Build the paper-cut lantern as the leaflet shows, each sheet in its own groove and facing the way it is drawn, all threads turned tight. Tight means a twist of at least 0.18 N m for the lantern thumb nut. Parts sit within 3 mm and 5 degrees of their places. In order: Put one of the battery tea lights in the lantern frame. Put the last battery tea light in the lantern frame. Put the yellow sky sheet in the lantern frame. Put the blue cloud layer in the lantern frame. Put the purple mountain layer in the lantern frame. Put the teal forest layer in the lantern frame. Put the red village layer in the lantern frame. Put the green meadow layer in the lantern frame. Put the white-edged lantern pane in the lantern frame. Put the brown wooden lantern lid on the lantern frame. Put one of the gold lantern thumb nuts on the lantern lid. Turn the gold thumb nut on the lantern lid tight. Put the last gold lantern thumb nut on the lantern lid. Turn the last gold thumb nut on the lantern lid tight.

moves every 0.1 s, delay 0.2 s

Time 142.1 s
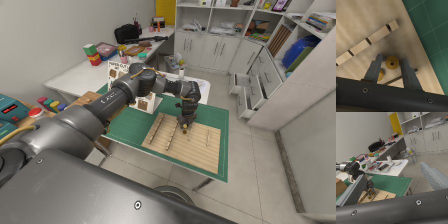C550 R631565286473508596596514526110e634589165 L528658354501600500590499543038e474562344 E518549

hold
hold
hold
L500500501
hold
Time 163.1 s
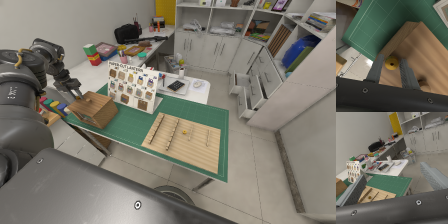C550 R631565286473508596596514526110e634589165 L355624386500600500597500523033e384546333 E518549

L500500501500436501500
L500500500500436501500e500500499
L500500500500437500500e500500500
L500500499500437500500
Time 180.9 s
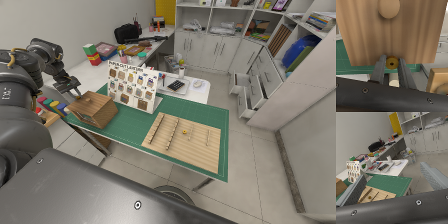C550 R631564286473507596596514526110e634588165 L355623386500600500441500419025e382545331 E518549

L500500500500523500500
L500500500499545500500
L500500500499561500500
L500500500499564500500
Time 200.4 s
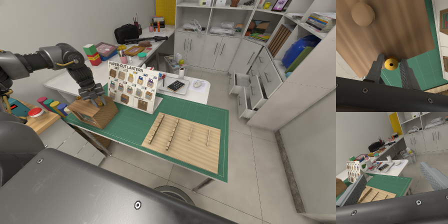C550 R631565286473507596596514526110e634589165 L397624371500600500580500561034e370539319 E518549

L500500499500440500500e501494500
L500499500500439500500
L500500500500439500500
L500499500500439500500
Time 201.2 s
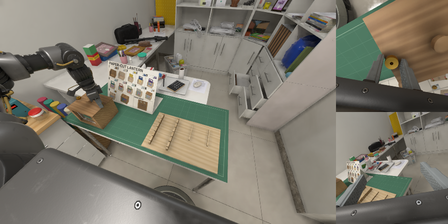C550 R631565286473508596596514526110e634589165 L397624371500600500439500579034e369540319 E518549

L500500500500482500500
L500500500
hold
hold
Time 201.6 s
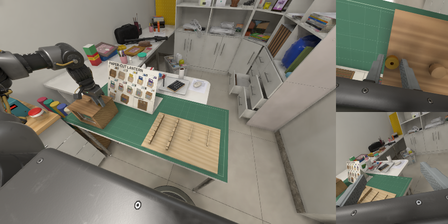C550 R631565286473507596596514526110e634589165 L397623371500600500407500537034e369539319 E518549

L500500500500500500467
hold
L500500500
hold
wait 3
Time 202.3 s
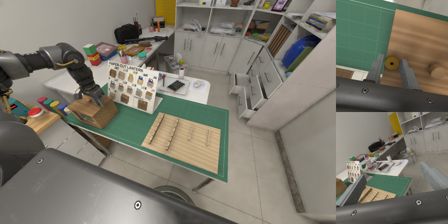C550 R631565286473507596596514526110e634589165 L397623371500600500407500537034e370539319 E518549

hold
hold
hold
L500500500500512500500
L500500500500533500500
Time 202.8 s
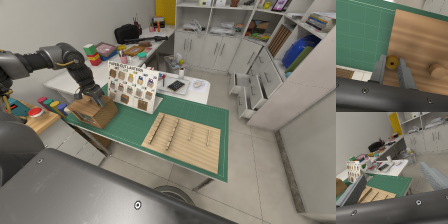C550 R631565286473507596596514526110e634589165 L397623371500600500407500537025e370539319 E518549

L500500500500551500500
L500500500500560500500
L499500500500560500500
L499500500500560500500e501494500
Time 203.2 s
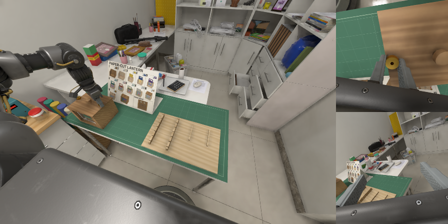C550 R631565286473507596596514526110e634589165 L397623371500600500432500573025e370539319 E518549

L499500500500560500500
L499500501500561500500
L499500501500561500500
L499500501500561501500e502495501
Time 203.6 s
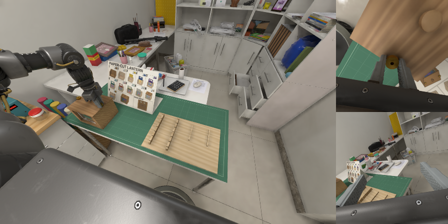C550 R631565286473507596596514526110e634589165 L397624370500600500503500600025e370538319 E518549

L499500501501561501500
L499500502501561500500
L499500502500562500500e502495501
L499500502500561500500
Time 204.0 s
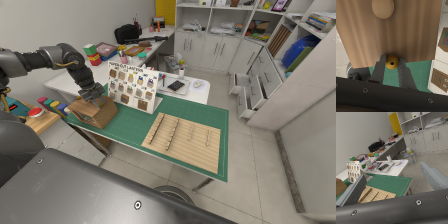C550 R631565286473507596596514526110e634589165 L397624370500600500573500569025e370536319 E518549

L499499502501561500500
L500499502501561500500
L500499502501561500500
L500499502501560500500
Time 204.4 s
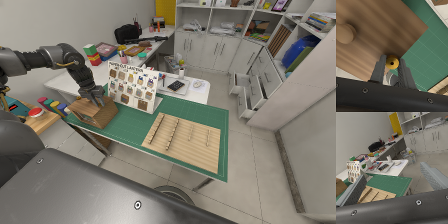C550 R631565286473507596596514526110e634589165 L397624370500600500600500497025e371535319 E518549

L500499502501560500500
L501499502501561500500
L501499502500562500500e499501499
L501499502500562500500
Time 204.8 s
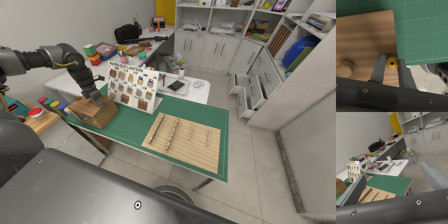C550 R631565286473507596596514526110e634589165 L397624370500600500569500428025e371534319 E518549

L501499501500561500500
L501499501501560500500
L501499501500549500500
L501499501500529500500
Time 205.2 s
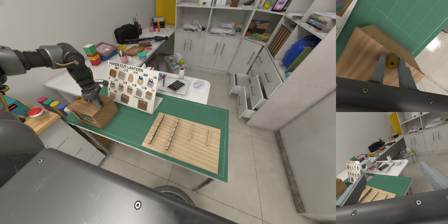C550 R631565286473508596596514526110e634589165 L397623370500600500497500400025e371534319 E518549

hold
hold
hold
L501499500500499499510
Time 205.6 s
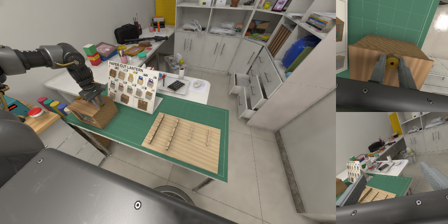C550 R631565286473507596596514526110e634589165 L397624371500600500462500407025e371534320 E518549

L501499500500499499509
hold
hold
hold
hold
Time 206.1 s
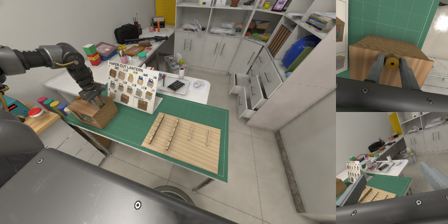C550 R631565286473508596596514526110e634589165 L397623371500600500463500407034e371534319 E518549

L500500500500488500500
L500500500500468500500
L500500500500449500500e500503501
L500500500500441500500
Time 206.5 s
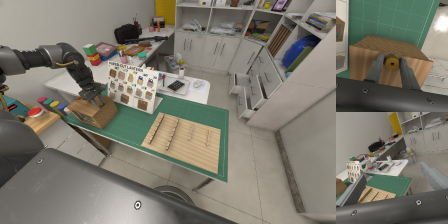C550 R631565286473507596596514526110e634589165 L397623371500600500464500407034e371534319 E518549

L500500500500439500500
L500500500500439500500
L499500500500439500500e500501500
L500500500500439500500
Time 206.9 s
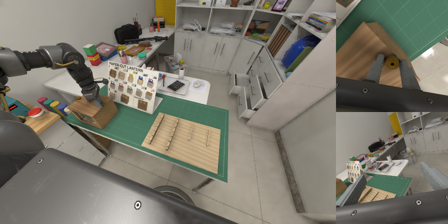C550 R631565286473507596596514526110e634589165 L397623371500600500535500406034e370536319 E518549

L500500500500439500500
L500500500500439500500
L500500500500439500500
L500500499500440500500
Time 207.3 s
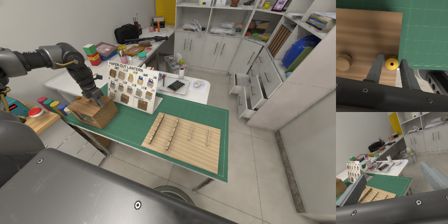C550 R631565286473507596596514526110e634589165 L397623371500600500591500458034e370537319 E518549

L500500500500440500500e500501500
L500500500500439500500
L500500500500439500500
L500500500500439500500
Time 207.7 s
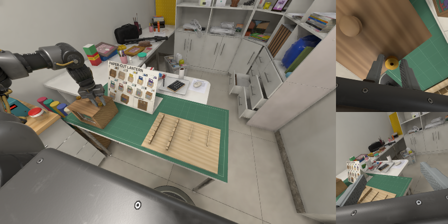C550 R631565286473508596596514526110e634589165 L397623371500600500594500535034e370539319 E518549

L500500500500440500500
L500500500500439500500e499503500
L500500499500439499500
L500500500500439499500e501494500
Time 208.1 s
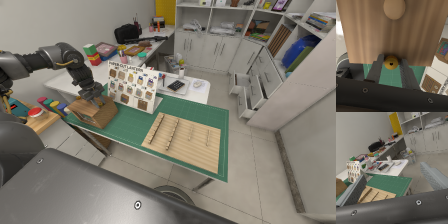C550 R631565286473507596596514526110e634589165 L397623371500600500542500591034e370540319 E518549

L500500500500439500500
L500499500500440500500
L500500500499440500500
L500500500500439499500
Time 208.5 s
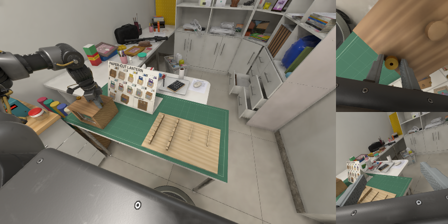C550 R631565286473507596596514526110e634589165 L397624371500600500474500597034e370539319 E518549

L500500500500451500500e500500500
L500500499500471500500
hold
hold
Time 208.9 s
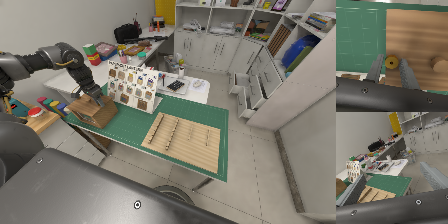C550 R631565286473508596596514526110e634589165 L397623371500600500414500551034e369541319 E518549

hold
L499500500500501500467
hold
L500500500500500500500
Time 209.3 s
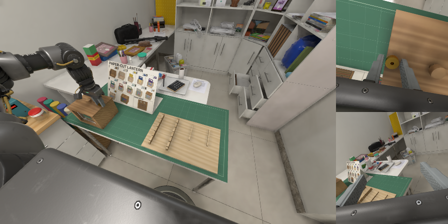C550 R631565286473507596596514526110e634589165 L397623371500600500407500537034e369540319 E518549

hold
hold
hold
L500500500500504500500
L500500500500522500500
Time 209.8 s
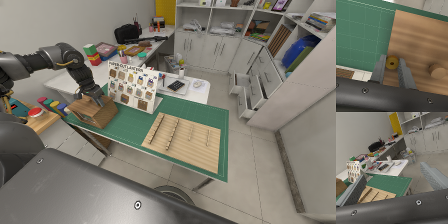C550 R631565286473507596596514526110e634589165 L397623371500600500407500537025e369540319 E518549

L500500500500542500500
L500500500500556500500
L500500500500560500500e501495500
L500500500500561500500
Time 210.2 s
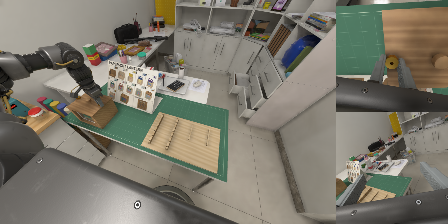C550 R631565286473507596596514526110e634589165 L397623371500600500425500566025e369540319 E518549

L500500501500561500500
L500500501500561500500
L500500501500560500500
L500500501500560500500e501493500
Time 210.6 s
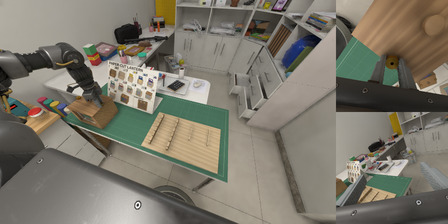C550 R631565286473507596596514526110e634589165 L397623371500600500494500600025e370539319 E518549

L500500501500561500500
L500500501501560500500
L500500501501561500500
L500500501500561500500
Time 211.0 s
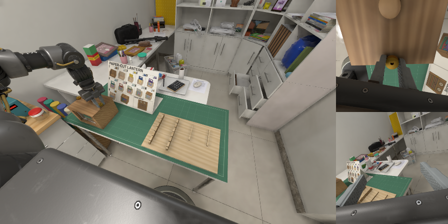C550 R631565286473507596596514526110e634589165 L397624370500600500558500582024e370537319 E518549

L500500501500562500500e501495500
L500500501500561500500
L500500501501560500500
L500499501501560500500e501495500
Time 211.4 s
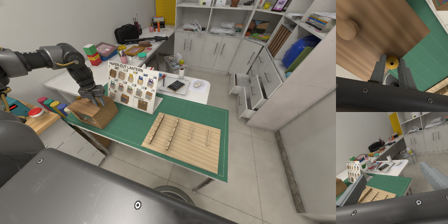C550 R631565286473507596596514526110e634589165 L397624370500600500600500506024e370536319 E518549

L500499501501561500500
L500499501500561500500
L500499501500560500500
L500499501500561500500
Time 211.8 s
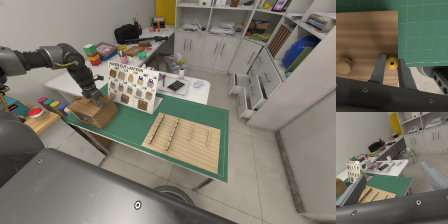C550 R631565286473507596596514526110e634589165 L397624370500600500581500442024e371535319 E518549

L501499501500562500500
L501499501500562500500
L501499501500557500500
L501499501500538500500
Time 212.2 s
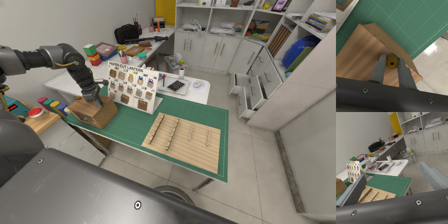C550 R631565286473507596596514526110e634589165 L397624370500600500506500400024e371534319 E518549

L501499501500518500500
hold
hold
hold
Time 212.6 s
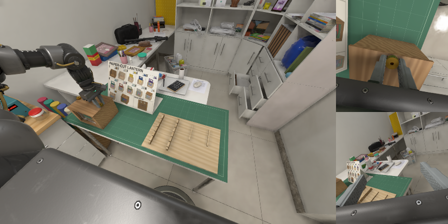C550 R631565286473507596596514526110e634589165 L397624371500600500463500407024e372533320 E518549

L500499501500500500510
L500499501500500500509
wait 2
L500500499500488500500
L500501499500468500500
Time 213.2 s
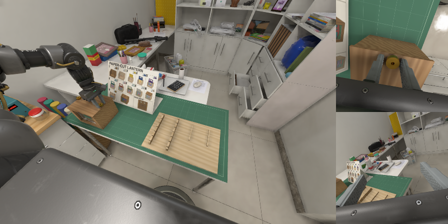C550 R631565286473507596596514526110e634589165 L397624371500600500462500407033e372533320 E518549

L500501499500450500500
L500500500500442500500
L500500500500441500500
L500500500500442500500
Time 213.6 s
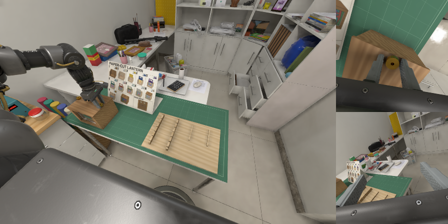C550 R631565286473507596596514526110e634589165 L397624371500600500495500400033e371534320 E518549

L499500500500441500500
L499500500500441500500
L500500500500440500500e499502499
L500500500500442500500
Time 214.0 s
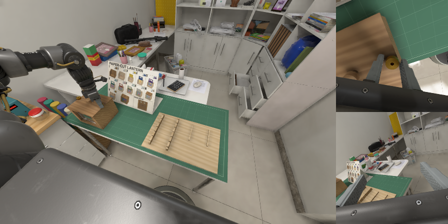C550 R631565286473507596596514526110e634589165 L397624371500600500557500418033e370537319 E518549

L501500500500441500500
L500500500500441500500
L500500500500442500500
L499500500500441500500e499501499
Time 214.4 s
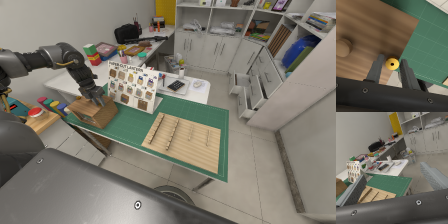C550 R631565286473508596596515526110e634589165 L397623371500600500600500491033e370538319 E518549

L500500500500441500500
L500500500500441500500
L500500499500442500500
L500500500500441500500
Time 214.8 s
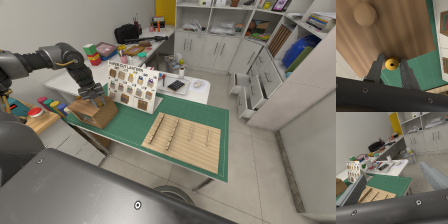C550 R631565286473508596596514526110e634589165 L397623371500600500584500554033e370539319 E518549

L500500500500441500500e500499500
L500500500500441500500e501496501
L500500500500441500500
L500500500500441500500
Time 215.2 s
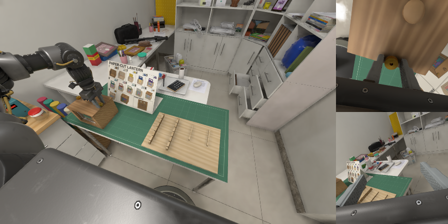C550 R631565286473508596596514526110e635589165 L397623371500600500514500599033e369540319 E518549

L499501499500452500500e500502500
L499500500500472500500
hold
hold
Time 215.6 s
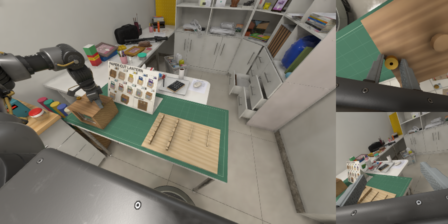C550 R631566286473507596596514526110e634589165 L397624371500600500451500587033e369541319 E518549

hold
L500500499500500500467
hold
L500500500
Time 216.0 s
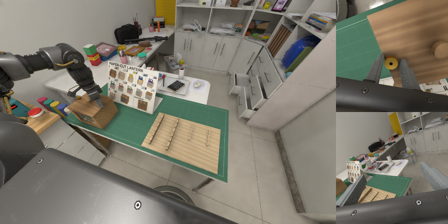C550 R631565286473507596596514526110e634589165 L397624371500600500438499578033e369540319 E518549

hold
hold
hold
L500500501500504500500
L500500501500522500500
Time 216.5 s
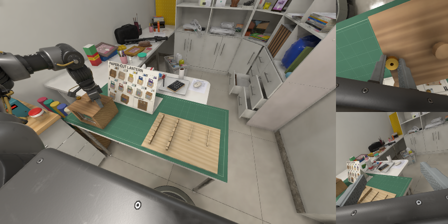C550 R631565286473507596596514526110e634589165 L397624371500600500438500578024e369540319 E518549

L500500501500541500500
L500500501500554500500e501495500
L500500501500559500500
L500500500500560500500
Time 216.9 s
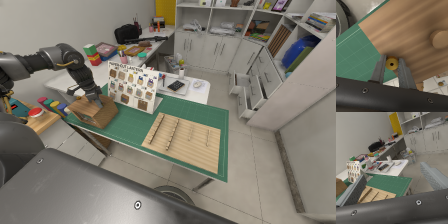C550 R631565286473507596596514526110e634589165 L397624371500600500466500594024e369540319 E518549

L500500500500560500500
L500500500500559500500e501495500
L500500500500559500500
L500500500500559500500
